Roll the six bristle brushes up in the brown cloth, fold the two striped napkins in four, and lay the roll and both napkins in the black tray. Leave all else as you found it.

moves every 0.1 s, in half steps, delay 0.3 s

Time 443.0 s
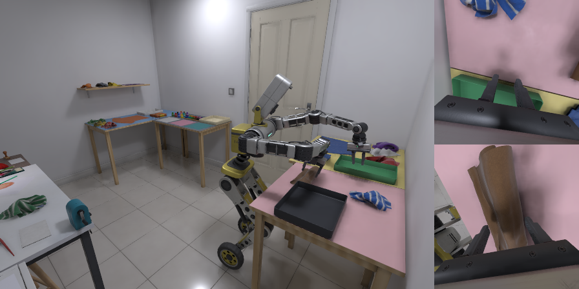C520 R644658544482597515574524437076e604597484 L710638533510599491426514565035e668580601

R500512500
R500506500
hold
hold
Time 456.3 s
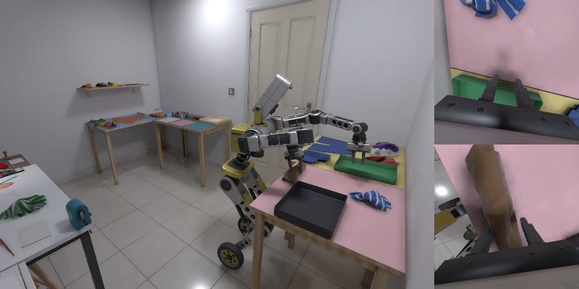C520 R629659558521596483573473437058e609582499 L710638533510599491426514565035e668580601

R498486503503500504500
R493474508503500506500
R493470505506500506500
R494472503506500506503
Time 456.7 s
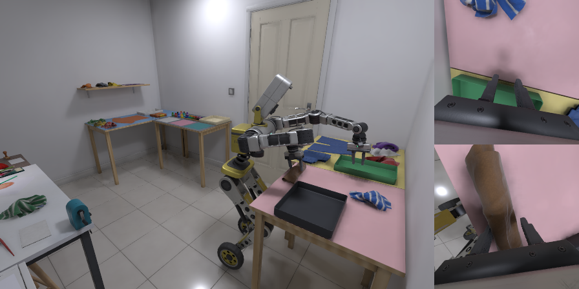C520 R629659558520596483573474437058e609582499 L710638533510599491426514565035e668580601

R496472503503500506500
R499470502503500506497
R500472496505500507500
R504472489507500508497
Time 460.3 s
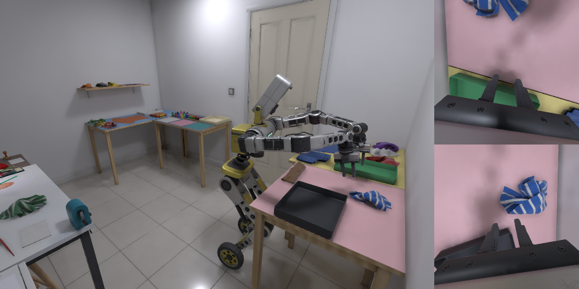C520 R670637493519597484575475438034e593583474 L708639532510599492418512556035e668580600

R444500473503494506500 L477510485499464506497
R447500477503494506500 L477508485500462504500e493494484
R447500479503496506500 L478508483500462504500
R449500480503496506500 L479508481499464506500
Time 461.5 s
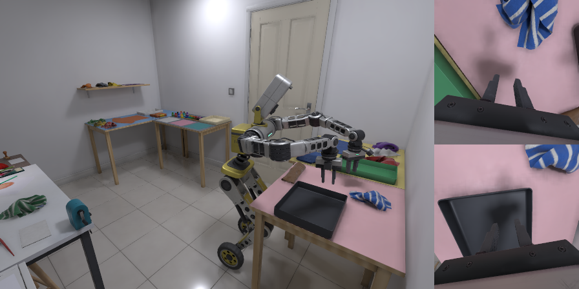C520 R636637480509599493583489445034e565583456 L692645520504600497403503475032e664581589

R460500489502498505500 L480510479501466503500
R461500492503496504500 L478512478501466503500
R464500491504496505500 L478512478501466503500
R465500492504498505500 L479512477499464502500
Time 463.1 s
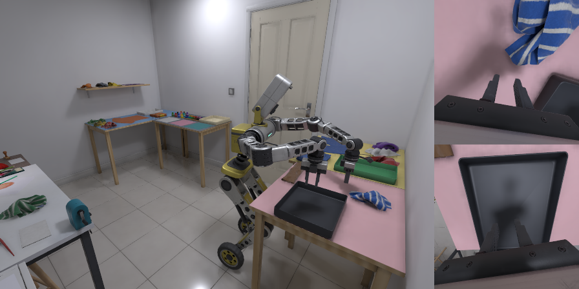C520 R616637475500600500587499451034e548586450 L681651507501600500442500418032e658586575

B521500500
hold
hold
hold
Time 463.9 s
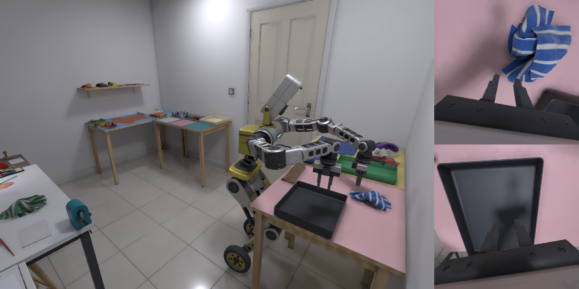C520 R627638468500600500587500451034e559586444 L692651501500600500442500419032e669586568

L502544501500492500497
L503548499502492501500
L503538499500492500500
L500530500
L499526502
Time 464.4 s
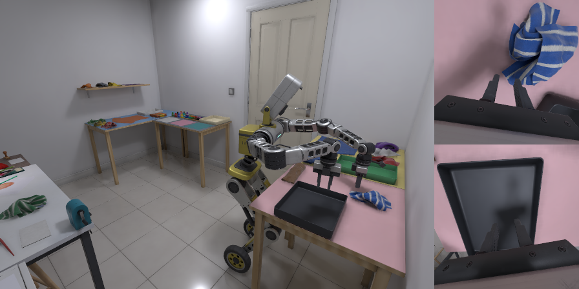C520 R627637468500600500587500450034e559586444 L692657501500600500445500416029e669590567

L500520500
L500516500
L500512500
L500508500
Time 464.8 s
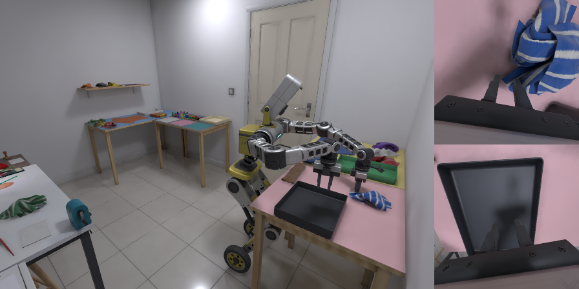C520 R627637468500600500587500450034e559586444 L692664501500600500448500415029e669593567

L500504500
hold
hold
L500504500502500501495
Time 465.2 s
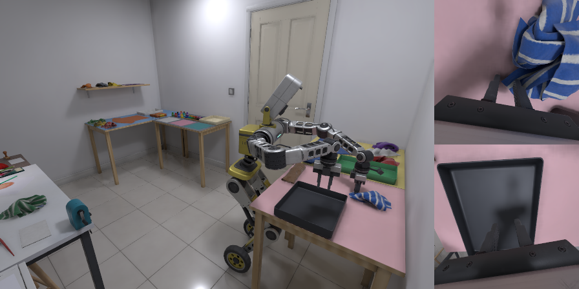C520 R627637468500600500587500450034e559586444 L693666501500600500447500415029e669594567

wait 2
L500504500500500500494
hold
L499504502501500498495
hold
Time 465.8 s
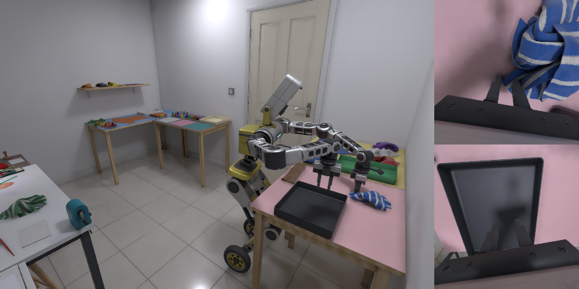C520 R627637468500600500587500450034e559586444 L693666500500600500448500415018e669595567

hold
L500504500502500501496
hold
L499504502500500500500
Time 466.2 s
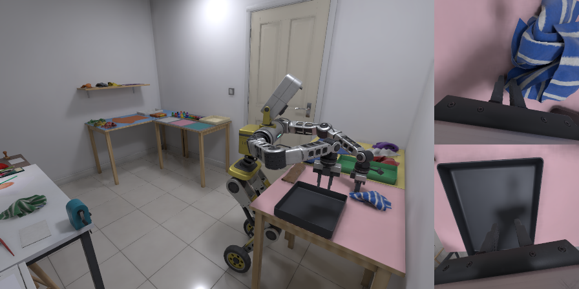C520 R627637468500600500587500450034e559586444 L693666500501600500448500415013e669594567

L499504502500500500497
hold
L500504500500500500506
hold
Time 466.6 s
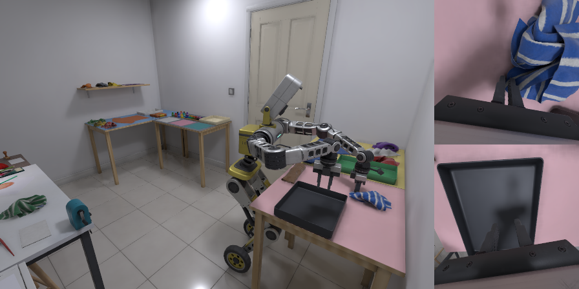C520 R627637468500600500587500451034e559586444 L693666501500600500448500415002e669594567

L499504502500500500495
hold
hold
L500504500
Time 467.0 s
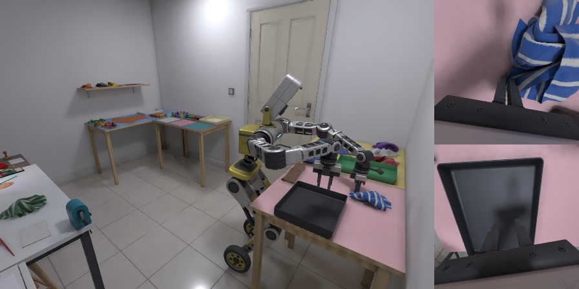C520 R627637468500600500587500451034e559586444 L693666501500600500448500415006e669594567

hold
hold
R500498500
R500490500e500490500 L500494500e497488496
R500476500e500476500 L500480500e497474496
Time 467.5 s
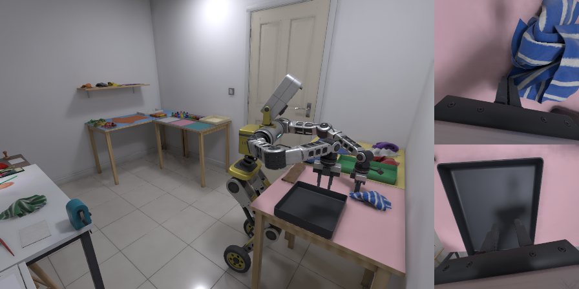C520 R627637468500600500587500450034e559586444 L693666501500600500448500415002e669594567

R500464500e500464500 L500462500e498462499
R500452500e502460501 L499452502e502458501
R500456500e502462501 L500456500e502460501
R500462500e500462500 L500462500e498462499
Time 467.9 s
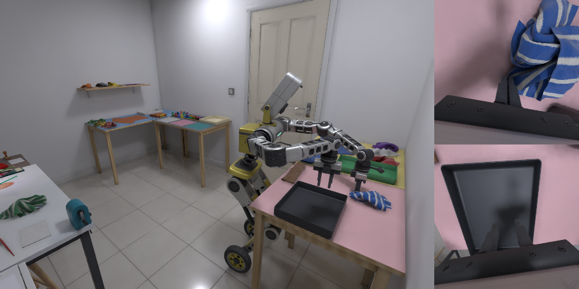C520 R627632468500600500587500450034e559581444 L693661500500600500448500415002e669589566

R500470500e500466500 L498470499e498468499
R500470500e501470498 L500470500e500470500
R500464500e501464498 L500464500e500464500
R500456500e500456500 L500456500e500456500
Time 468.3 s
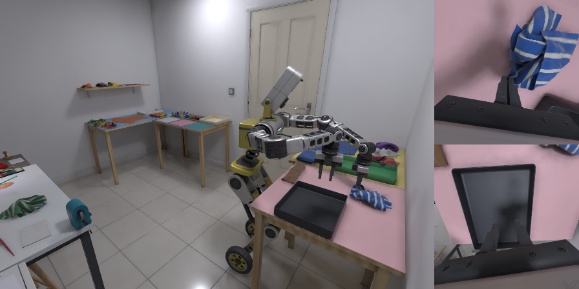C520 R627623468500600500587500450034e559573444 L692652500500600500448500415002e669581567

R500456500e500456500 L500456500e500458500
R500460500e500458500 L500460500e500460500
R500462500e500460500 L500462500e500460500
R500468500e500462500 L500468500e499464497
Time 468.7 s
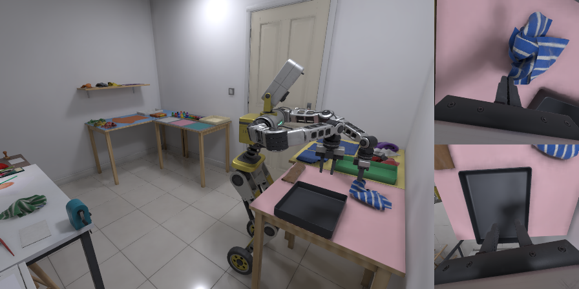C520 R627614468500600500587500450034e559564444 L693643500500600500448500415002e669572567

R500480500e500472500 L500480500e499474497
hold
hold
hold
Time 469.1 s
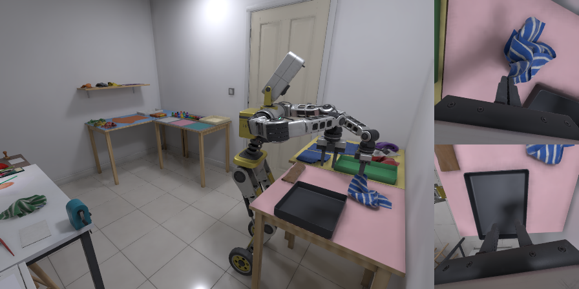C520 R627607468500600500587500451034e559556444 L693637501500600500448500415002e669564566

hold
hold
R504502500507502495500 L502482501499514497500
R508504502516504488500 L503464502498528492500
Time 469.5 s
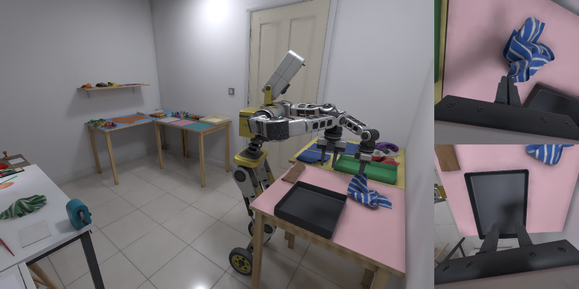C520 R627608468500600500587500450034e559556444 L693637501500600500448500415002e669564566

R508504502520504486500 L504458505499530490500
R508504502519506487500 L504458505499530490500
R511506504519506487500 L504458505498532492500
R513506505519504487500 L506458506498532492500
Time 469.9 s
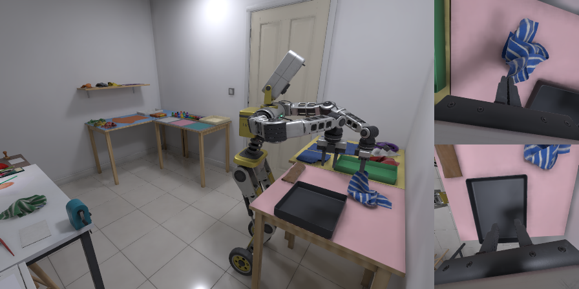C520 R628608468507599509586498448034e555559444 L693631501505600499435502424002e670559569

R513506505519504487500 L506458506498530492500e504464521
R513506505520506486500 L505456507496530491500
R512506507520506486500 L503456506497532489500
R514506508517504486500 L505458507499532490500
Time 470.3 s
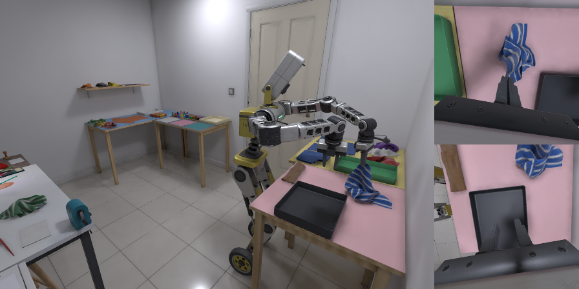C520 R631610469517596523583498445034e551562443 L694621502511599495419506442002e672552574

R515506506517504486500 L504458509498530492500
R517506507519506487500 L504456509498530492500
R517508507519506487500 L506454510499530490500
R517508507520504486503 L506454510499530490500
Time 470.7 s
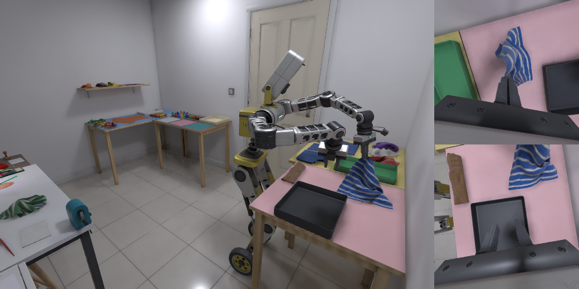C520 R634611471528589535581497442034e547565443 L695612504516598489408511462002e673546580

R517506507520502486500 L506454510500530488500e500472525
R517506510520502486500 L505454512503530486500e496470523
R521508512520502484500 L504454514503530486500e496472523
R523510513520502484500 L505454516503530486500
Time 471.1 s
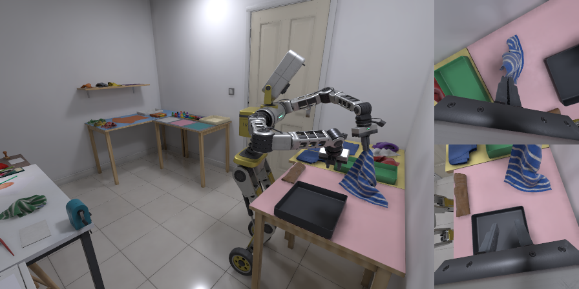C520 R638613473538580547579498439037e545568443 L696601506521596484403519484002e674540586

R526510515520500484500 L505452519504530484500
R528510516520500484503 L505452519506530485500
R529510518520500484500 L505452519505530487500
R530510519520500484500 L504452521503530486500
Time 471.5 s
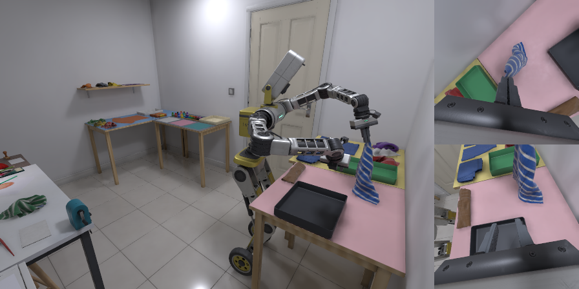C520 R643615476547566558578499438037e545571443 L697591510528594481405530507002e673534592

R532510520520502484500 L502450524503530486500
R531512522520502484503 L504450525504530484500e493478537
R534512521520502484500 L504450525504530484500e493478537
R536512522520500484500 L504450525503530486500e495484538
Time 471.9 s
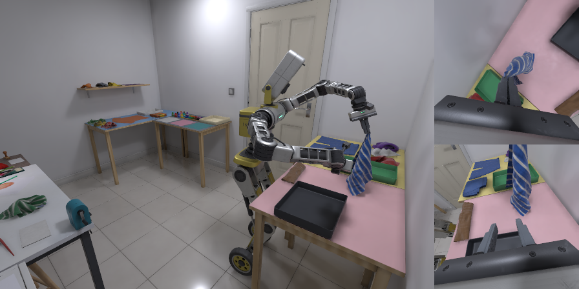C520 R650617480555550567578499437040e548577444 L698580515533591476413540530002e673530599

R536514522520500484500 L504448525503530486500
R534512521520502486500e527534509 L504452525503528486500
R520506514512502491500 L502470517502516492500
hold
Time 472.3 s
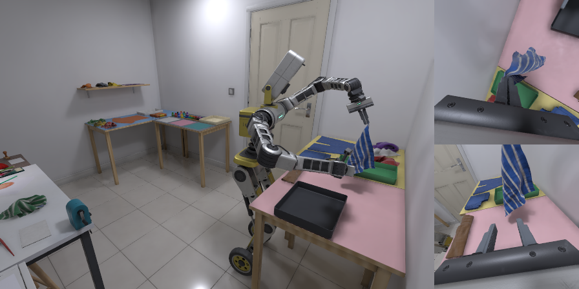C520 R657620485560532573577500437043e554586445 L699569520538588470428548550002e672527608

hold
hold
R500500500
hold
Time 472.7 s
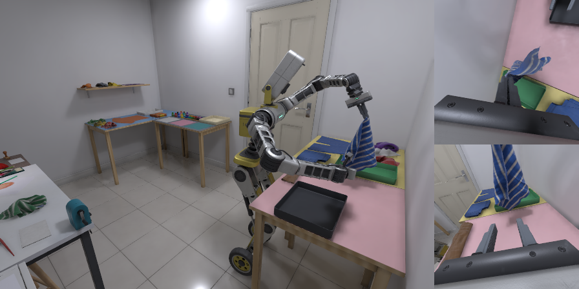C520 R660621486562526574577500436043e556588446 L699565522539587468433550555002e672526611

hold
hold
hold
hold
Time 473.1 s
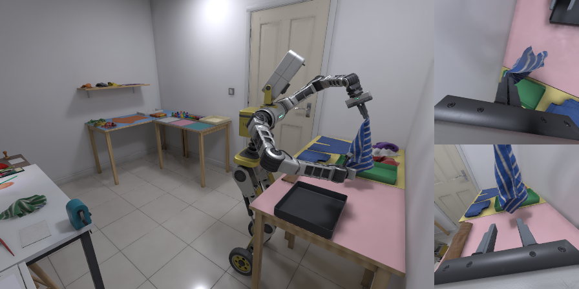C520 R660621486562526574577500436043e556588446 L699565522539587469433550555002e672526611

hold
hold
hold
hold
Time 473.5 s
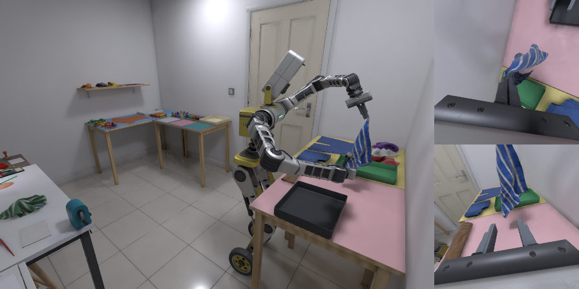C520 R660621486562526574577500436043e556588446 L699565522539587469433550555002e672526611

hold
hold
hold
hold
